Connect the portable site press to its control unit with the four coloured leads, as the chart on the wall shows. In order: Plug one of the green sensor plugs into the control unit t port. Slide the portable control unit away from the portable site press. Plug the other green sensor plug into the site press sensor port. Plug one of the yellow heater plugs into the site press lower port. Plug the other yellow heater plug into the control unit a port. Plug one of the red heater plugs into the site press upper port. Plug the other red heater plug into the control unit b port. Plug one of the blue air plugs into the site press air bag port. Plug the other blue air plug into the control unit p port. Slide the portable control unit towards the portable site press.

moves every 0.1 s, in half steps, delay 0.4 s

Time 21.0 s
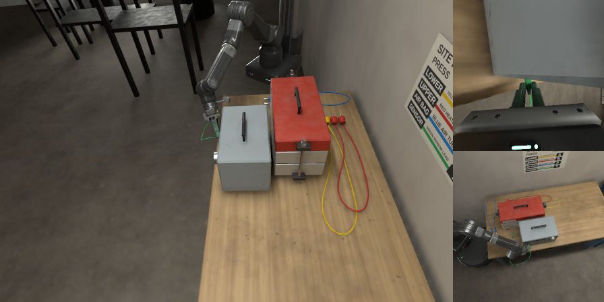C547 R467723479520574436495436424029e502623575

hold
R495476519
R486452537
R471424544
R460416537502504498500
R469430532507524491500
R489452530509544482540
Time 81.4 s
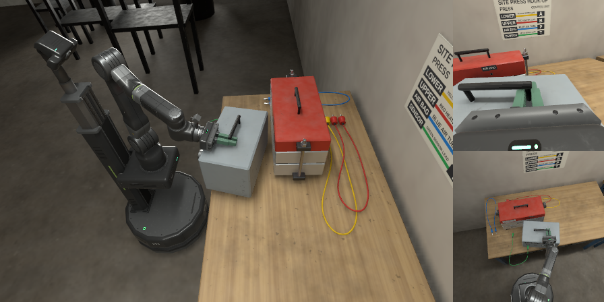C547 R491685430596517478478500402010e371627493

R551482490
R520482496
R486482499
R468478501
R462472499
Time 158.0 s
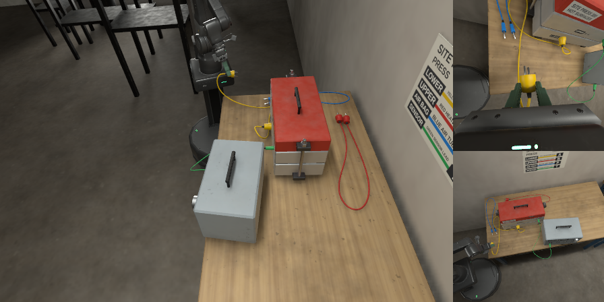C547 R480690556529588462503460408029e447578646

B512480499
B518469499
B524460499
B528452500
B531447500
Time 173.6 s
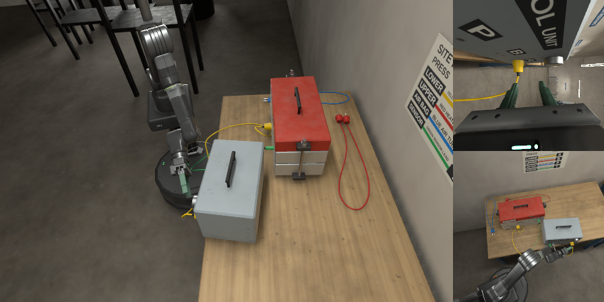C547 R439707394523545414506411455043e419602496

R496408585559456512500
R495404589558454514500
R492400590560454518500
R488398591559456522500
R487406585555460521500
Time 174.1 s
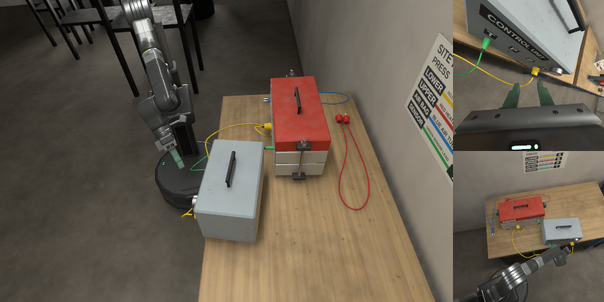C547 R437685413538583460535447423036e405588516

R490420571546466517500
R493446547532476512500
R498476522
R499494506506496501500
hold
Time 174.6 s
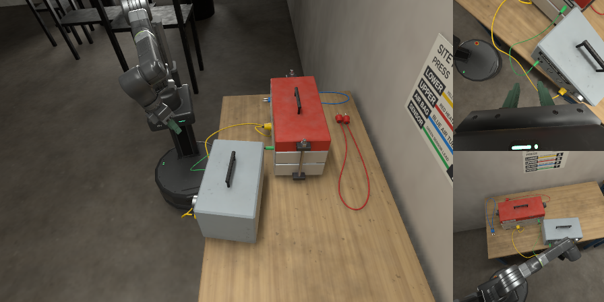C547 R435661435527595517568493427036e406588516

hold
B496501500
B486504500
B472508500
B459511501
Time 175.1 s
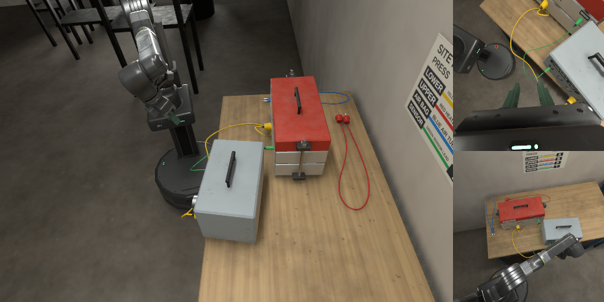C547 R434658438523594525572500431036e407589514

B449514501
B444515501
B443516500
B448514500
B456512501
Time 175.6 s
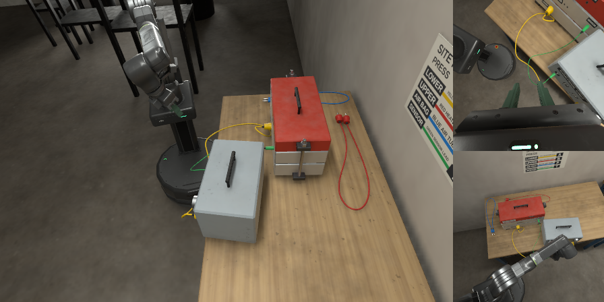C547 R436658455524594525572500431036e408588532

B468509501
B482505500
B493504500
B495510500
B489520500
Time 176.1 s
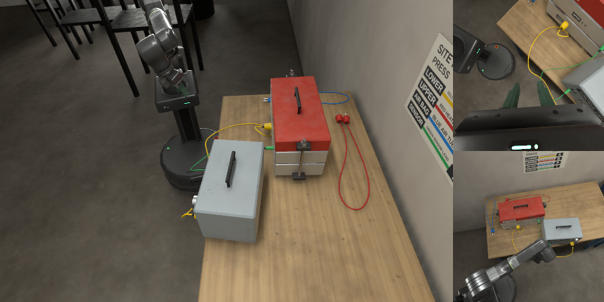C547 R438658482523594525573500431036e410589557

B482531500
B476541500
B472548500
B469553500
B467555500
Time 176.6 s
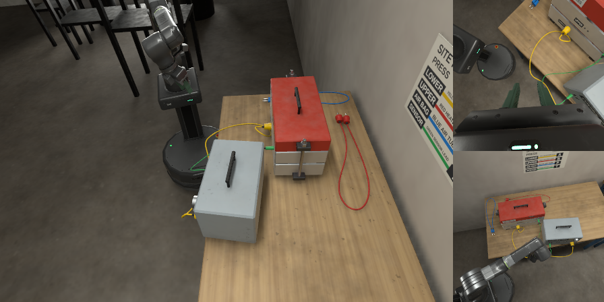C547 R445658488524594525573500431036e417589565

B467555500
B469553500
B472549500
B476542501
B481533501
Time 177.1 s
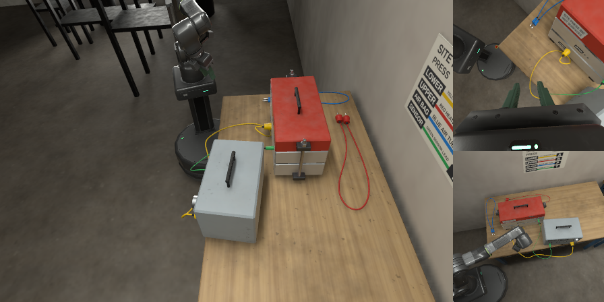C547 R469658510523594525573500431036e441589586

B487522500
B493511500
B498505500
B502508500
B505517499
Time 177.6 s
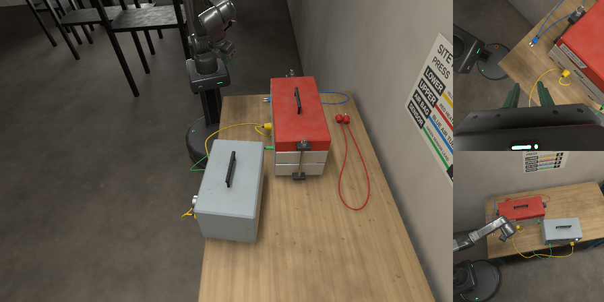C547 R488658526523594525573500431036e459589602

B508527500
B510535500
B512542500
B514548499
B516554499
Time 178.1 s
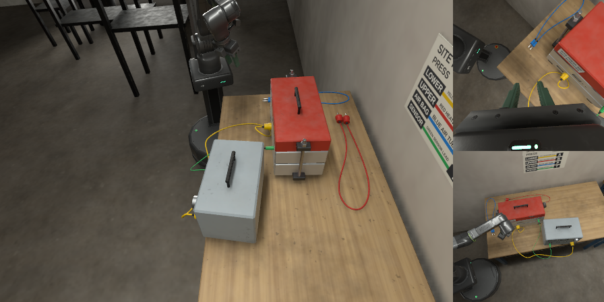C547 R494658526524594525573500431036e467589602

B517559500
B518563500
B519566500
B519568499
B519568499
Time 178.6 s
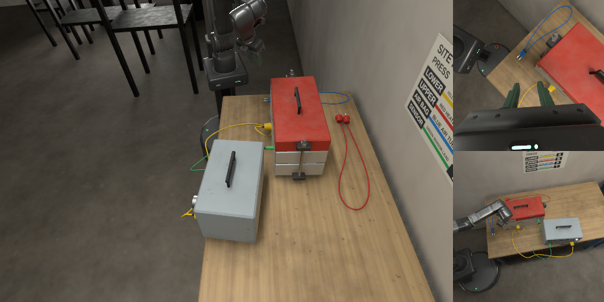C547 R522658523524594525572500431036e494589599

B519567499
B519566500
B518563500
B517559500
B515554500
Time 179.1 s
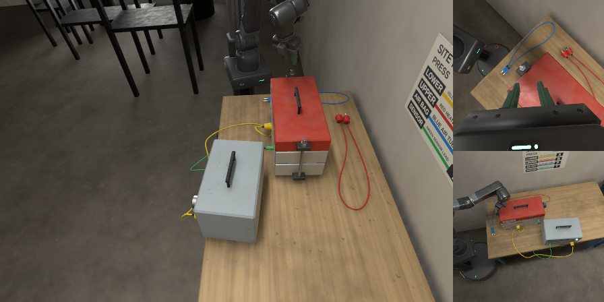C547 R559658520523594525572500431036e531589596

B514548499
B512541499
B510533500
B507525500
B504517500
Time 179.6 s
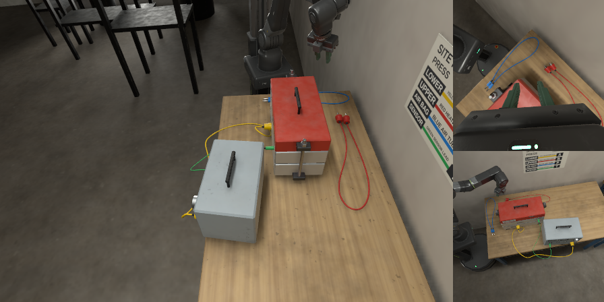C547 R591658517523594525572501431036e563589594

B502509500
hold
hold
hold
hold
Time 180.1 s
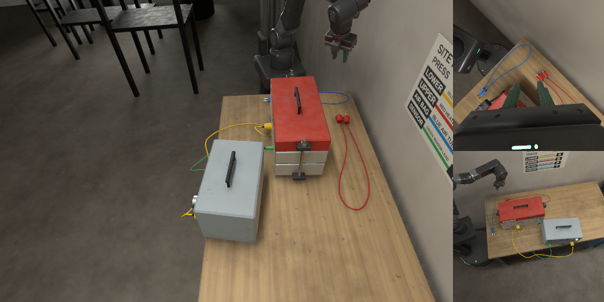C547 R604658516523594525572500431036e576589593

R508526502496490501500
R514558501493480505500
R520588500491470506500
R526604501486464508500
R526610501484460507500
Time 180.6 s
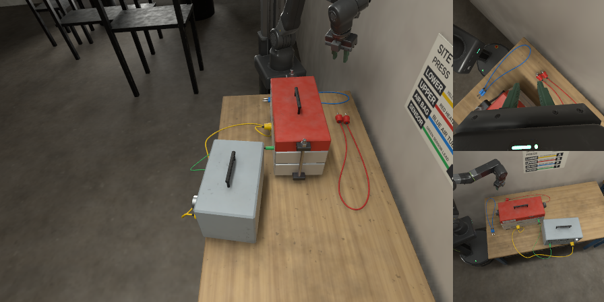C547 R604660516523594524574500433036e576589592

R526610501485458505500
R525610499485456505500
R523610498484458507500
R518612500486464509500
R515610499490470510500
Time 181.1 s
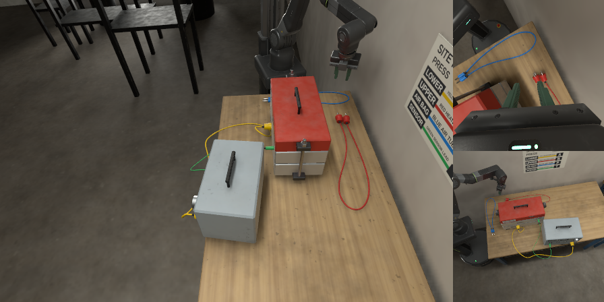C547 R611687515509598519592499461036e584593587

R510594500
R506570501498496502500
R502538502
hold
hold
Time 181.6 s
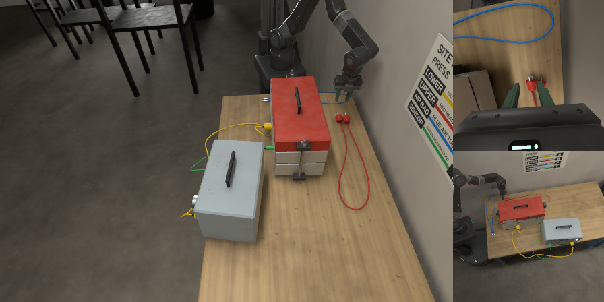C547 R616717514497599511599504490036e595602578

hold
R500502492506500499497
R497508483513500498500
R495514475519502498500
R492514470523502496500
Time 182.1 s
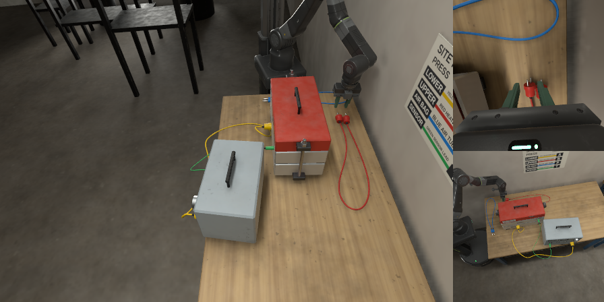C547 R616722515497599511599504490036e597604576

R490514467525502497500
R490516467525502497500
R494516470523502496500
R493516474521502498500
R494518489515502499500
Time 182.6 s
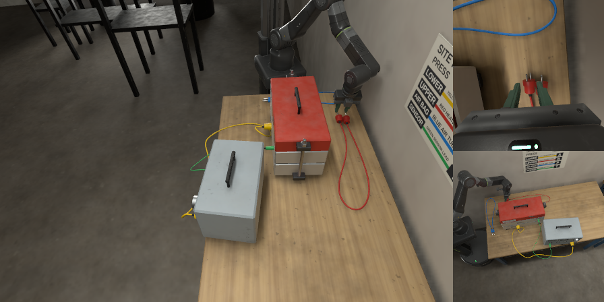C547 R615725507500596528599504489033e597615564

R498520502
R504520509
R510522512500500500500
R508526514
R501528515
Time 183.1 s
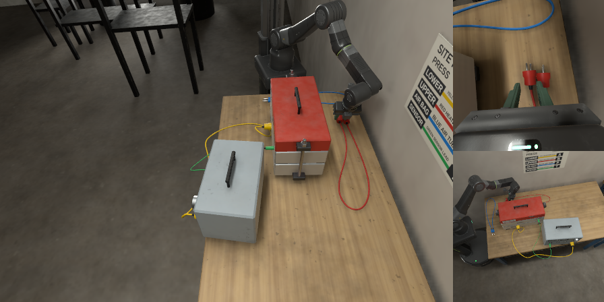C547 R614730502502590543599504488033e597627554

R498518512
hold
hold
R498498502500500500467
hold
